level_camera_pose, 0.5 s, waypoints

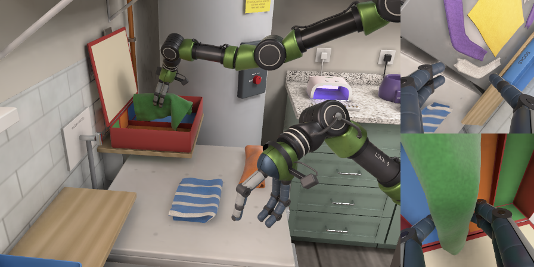R -157 470 1290, -32 94 -15, -11 -19 -98, 27, tips 0 -41 145, 12 2 146, -12 4 147. L 108 434 555, -40 88 -26, -74 -47 -47, 69, tips 0 43 145, 12 -42 147, -12 -43 147. Base. Camera 628, 0 42 91, 100 -1 0
R461617573468594485489481402027t500500500i500500500m500500500 L527608389460588474426453453069t500500500i500500500m500500500 B500500500

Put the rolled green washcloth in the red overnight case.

R460623569470594487489482402013t500508499i500494497m500496497 Li500501500 B500501500
